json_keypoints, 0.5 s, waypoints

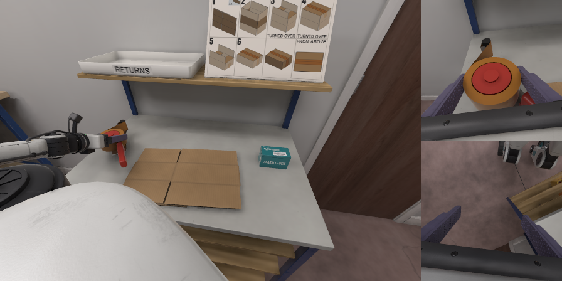R 370 -239 1040, 0 0 -100, 0 100 0, 128. L 218 787 879, 63 59 -50, 68 -73 0, 107. Base. Head 46 38. Camera 130 62 1309, 55 57 -61, 72 -70 0
{"right": {"points": [370.2, -238.5, 1159.9, 370.1, -312.5, 1039.9, 370.2, -164.5, 1039.9]}, "left": {"points": [142.0, 716.1, 939.5, 260.9, 740.8, 878.9, 174.4, 833.3, 879.2]}, "base": [0.0, 0.0, 0.000], "head": [0.801, 0.661]}

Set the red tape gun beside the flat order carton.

{"right": {"points": [370.2, -238.8, 1159.9, 370.1, -312.8, 1039.9, 370.1, -164.8, 1039.8]}, "left": {"points": [75.2, 725.2, 933.8, 194.1, 717.6, 873.9, 143.3, 822.6, 873.4]}, "head": [0.797, 0.660]}
